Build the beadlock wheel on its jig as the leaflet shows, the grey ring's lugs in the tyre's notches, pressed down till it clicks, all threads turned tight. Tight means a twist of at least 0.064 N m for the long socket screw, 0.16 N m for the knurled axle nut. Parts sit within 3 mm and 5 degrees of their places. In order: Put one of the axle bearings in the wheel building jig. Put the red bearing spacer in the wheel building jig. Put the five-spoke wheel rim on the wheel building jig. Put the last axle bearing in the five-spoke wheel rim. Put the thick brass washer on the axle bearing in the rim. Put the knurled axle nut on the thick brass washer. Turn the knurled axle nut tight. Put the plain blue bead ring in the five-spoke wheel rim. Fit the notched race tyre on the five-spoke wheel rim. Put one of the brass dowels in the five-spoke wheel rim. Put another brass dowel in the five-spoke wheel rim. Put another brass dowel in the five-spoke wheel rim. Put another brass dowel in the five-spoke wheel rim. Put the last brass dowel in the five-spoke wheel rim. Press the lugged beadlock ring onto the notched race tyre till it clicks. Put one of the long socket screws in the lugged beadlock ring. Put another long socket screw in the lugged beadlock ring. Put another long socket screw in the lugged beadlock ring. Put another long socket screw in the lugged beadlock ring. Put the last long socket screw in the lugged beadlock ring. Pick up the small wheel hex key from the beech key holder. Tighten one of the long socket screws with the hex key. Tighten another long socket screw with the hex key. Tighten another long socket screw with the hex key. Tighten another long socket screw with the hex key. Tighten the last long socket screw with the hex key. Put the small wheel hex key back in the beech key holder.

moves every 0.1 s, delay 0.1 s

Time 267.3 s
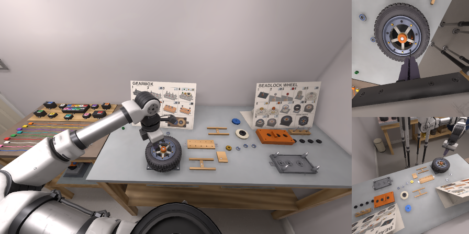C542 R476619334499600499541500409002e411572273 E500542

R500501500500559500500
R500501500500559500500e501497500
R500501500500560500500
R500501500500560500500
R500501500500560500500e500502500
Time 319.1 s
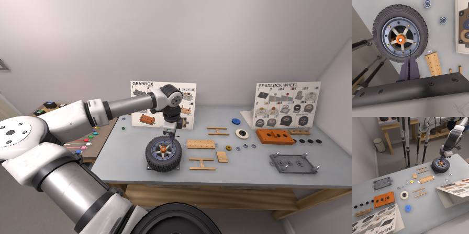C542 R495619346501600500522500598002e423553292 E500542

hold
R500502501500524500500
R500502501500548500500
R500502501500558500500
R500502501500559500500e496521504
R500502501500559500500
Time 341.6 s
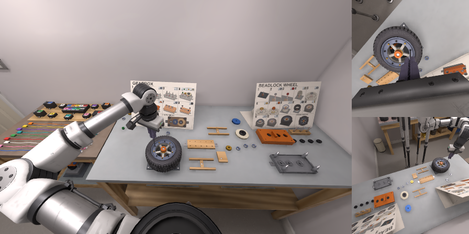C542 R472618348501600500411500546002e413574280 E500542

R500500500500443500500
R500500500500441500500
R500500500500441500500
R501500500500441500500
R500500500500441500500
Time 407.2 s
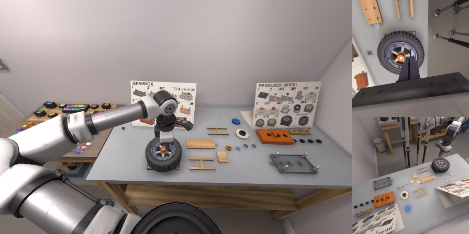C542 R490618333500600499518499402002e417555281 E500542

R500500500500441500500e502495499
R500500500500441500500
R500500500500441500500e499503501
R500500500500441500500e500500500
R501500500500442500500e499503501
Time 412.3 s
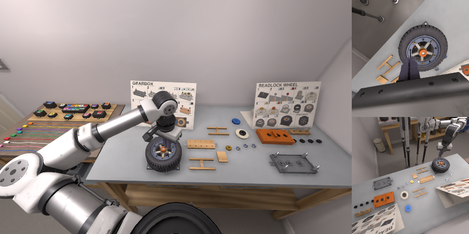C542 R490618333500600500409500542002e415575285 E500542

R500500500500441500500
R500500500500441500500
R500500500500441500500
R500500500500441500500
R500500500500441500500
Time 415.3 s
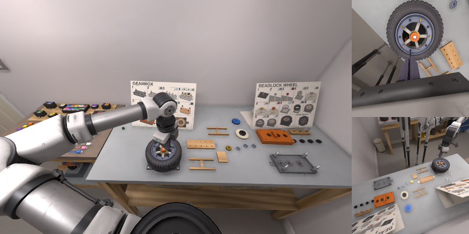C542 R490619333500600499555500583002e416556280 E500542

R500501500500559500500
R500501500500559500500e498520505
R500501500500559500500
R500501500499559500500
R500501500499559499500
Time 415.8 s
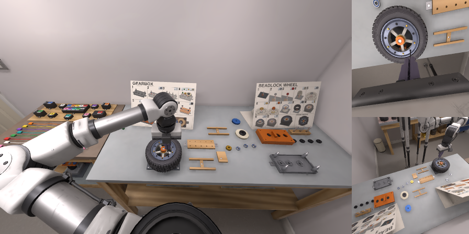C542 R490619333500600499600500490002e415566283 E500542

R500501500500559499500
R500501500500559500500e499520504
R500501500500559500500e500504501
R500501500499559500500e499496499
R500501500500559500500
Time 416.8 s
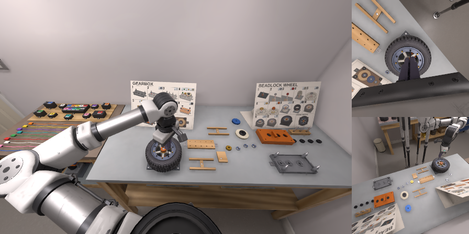C542 R490619333500600500435499424002e415572285 E500542

R500501500500559500500e499493497
R499501500500558500500
R500501501500554500500
R500501501499535500500
hold
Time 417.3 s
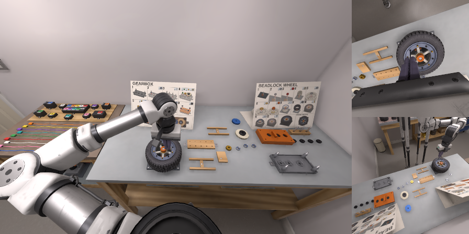C542 R490619333500600500402500519002e415574285 E500542

hold
hold
R500500500500492500500
R500500500500485501500
R502500501500486501500
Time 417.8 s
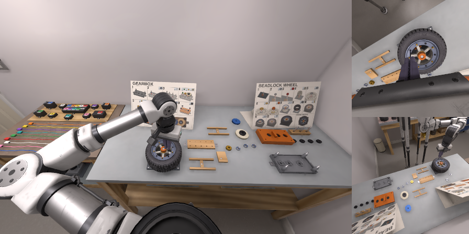C542 R490619333501600499403501526002e415575285 E500542

R503500502500491500500
R503500502
R502500502501499499500
hold
hold
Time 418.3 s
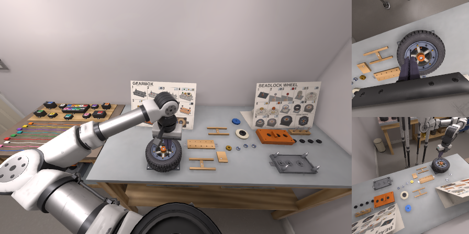C542 R491619333499600499401500511002e416573286 E500542

R500500500
R499500500
hold
R499500500
R499498500
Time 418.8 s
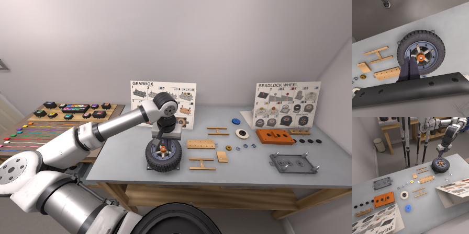C542 R491619333500600499401500511002e415574285 E500542

R500494500
R500489500
R503486501500497500500e504478501
R519489510497485500500e513466518
R537494519495471500500e525469539
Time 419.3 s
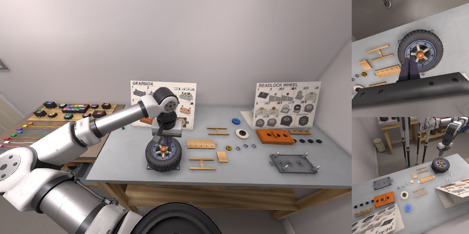C542 R492614334500600499400500507002e416569285 E500542

R547499524494465499500e532478547
R548502524494463498500
R547506523495463497500
R547511524495463496500
R547514524496463495500
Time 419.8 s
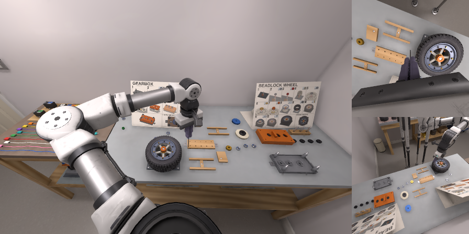C542 R516615346506599490417499445002e432558307 E500542

R546516524496463495500
R545519522497463495500
R543524522498463494500
R540530521499464493500
R535533518499466494500
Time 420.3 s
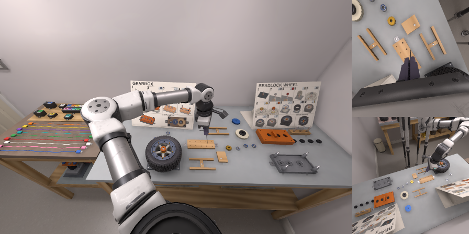C542 R541626358521597492471499404002e446561321 E500542

R521527511500478496500
R507519504
R500510500
hold
R499501500500500500500
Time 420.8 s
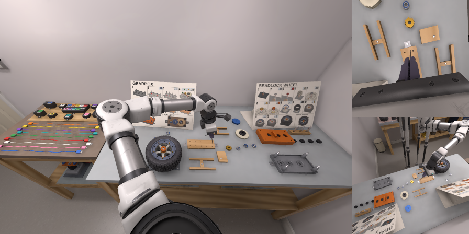C542 R548636361527596498496499400002e451566325 E500542

hold
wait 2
R498500495
R497501492
R498503494
R500505498
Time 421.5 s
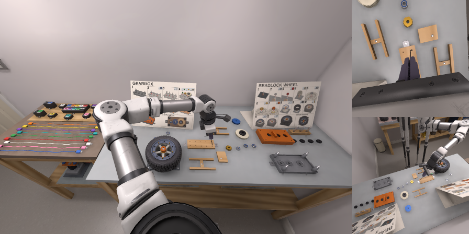C542 R548636360527596498496499400002e450565324 E500542

R500506500
R501505500
R501503500
hold
hold
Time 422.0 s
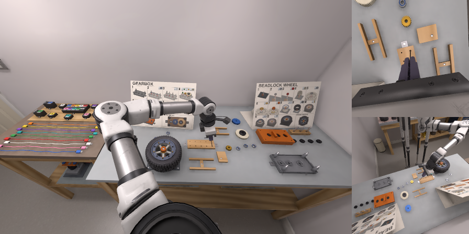C542 R548639359527596498496499400002e450566325 E500542

hold
R499500500500500500512
hold
hold
hold
R499493500
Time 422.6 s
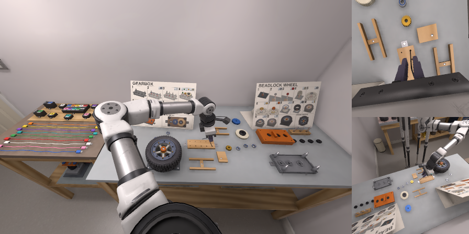C542 R548639359527596498496499400014e450567324 E500542

R495481500
R489478497505505502500
R484487491514515506500
R486496488521523509500
R494500489526528511500
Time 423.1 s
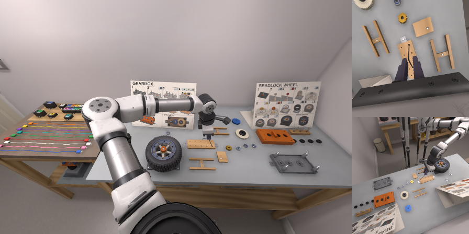C542 R542632357522597508481512403014e447560321 E500542

R500504491529531512500
R504509492530533513500e502498501
R506514494531533514500e503508506
R508518498532533514500e507508509
R512523503532534514500e512513513
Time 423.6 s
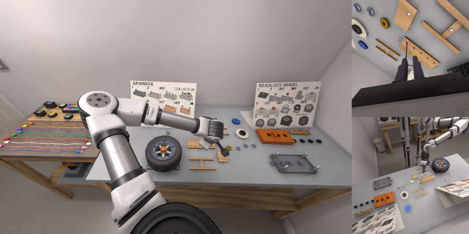C542 R543637353518585549427545448014e447555319 E500542

R516530507532534513500
R515529510525527510500
R510521513513513505500
R506513513
R505509510500500500500
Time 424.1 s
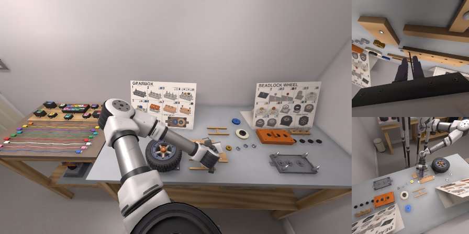C542 R550650357532565569409541504014e453565326 E500542

R503505507
hold
hold
R500500500
hold
R500500500500500500486
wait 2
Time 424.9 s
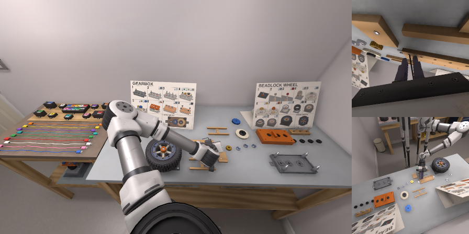C542 R551652359532565569409541503014e454568327 E500542

hold
hold
hold
R499497500
R496491500
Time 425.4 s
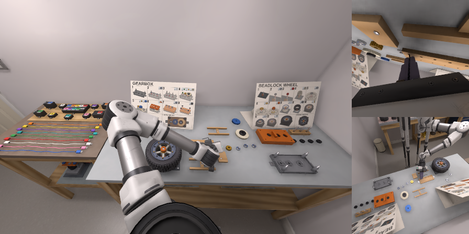C542 R551652359532565569409541503002e454568327 E500542

R497486497495501501500
R501483491486504504500
R505482486480506506500
R508481484477507506500
R508481484477507506500e515455487
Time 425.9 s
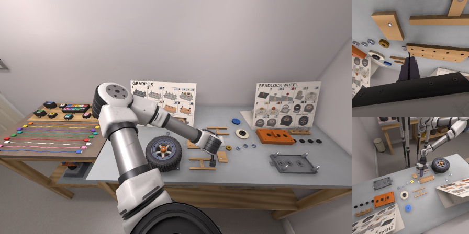C542 R551644355531580552407536501002e455551323 E500542

R509484484477506506500e506482494
R509488484476506506500e499507503
R509490483475507506500e497527512
R508491482474508507500e499540518
R508507483467510510500e516552528
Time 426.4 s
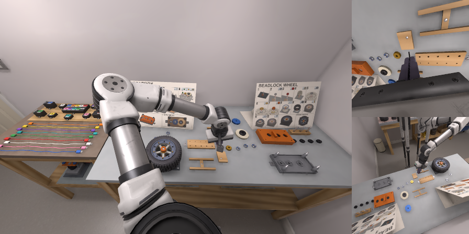C542 R555636347524597510403524500002e459545322 E500542

R508529484457513513500e540563536
R512539474451515516500
R517536461450515517500e578561528
R514524467465511513500e560542515
R506514485485505506500e528520504
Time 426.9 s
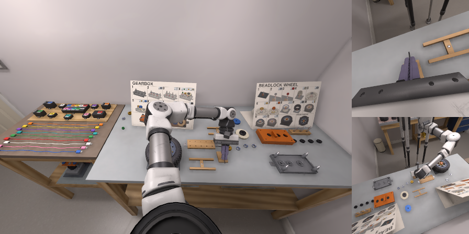C542 R562650332492574434401502514002e482576338 E500542

R499510497
R499509500
R500507501
hold
hold
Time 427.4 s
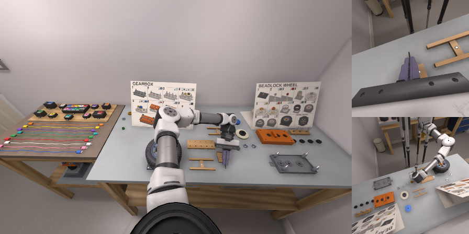C542 R562655330489570430401500516002e490583339 E500542

R500500501500500500540
R500500501500500500540
R500500500500500500540
R499501500500500500534
hold
hold
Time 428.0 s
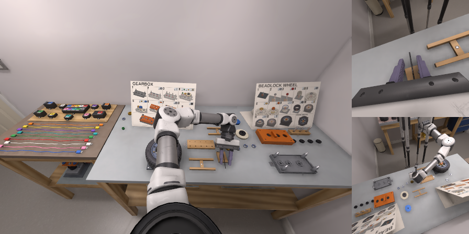C542 R563655330489570430401500516038e490583339 E500542

R498501502
R499494506501500500500
R500483513503500500500
R501465512511500498500
R501450505521500497500e481446494
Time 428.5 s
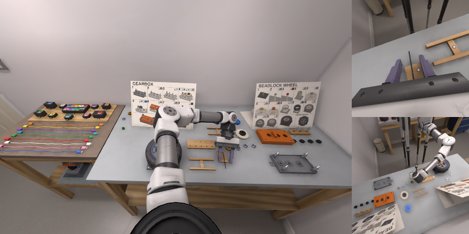C542 R563651333489571431401500515044e490581339 E500542

R500441500526500497500e477432487
R500440499527500496500e478438483
R500458500519500497500e483463487
R500483500
hold
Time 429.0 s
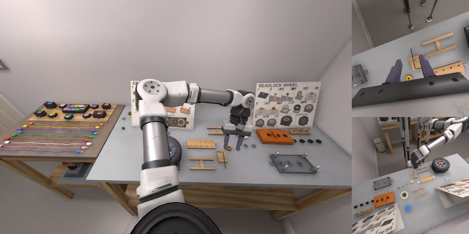C542 R563624334495594465401500516044e479553334 E500542

hold
R500500500500500500500
hold
hold
hold
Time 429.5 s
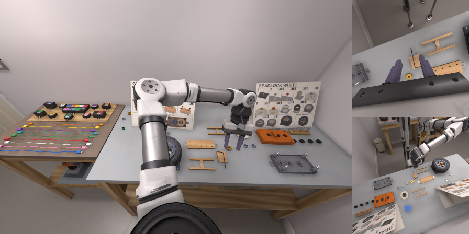C542 R563623334495594466401500516044e479552333 E500542

hold
hold
hold
hold
hold
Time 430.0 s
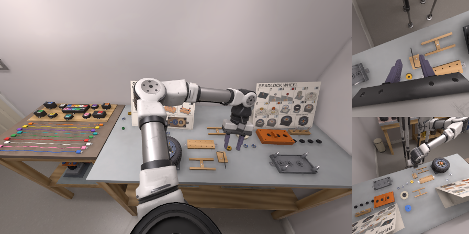C542 R563624334495594466401500516044e479552333 E500542

hold
hold
hold
hold
hold
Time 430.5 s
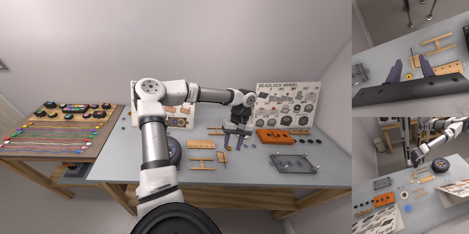C542 R563624334495594466401500516044e479552333 E500542

done
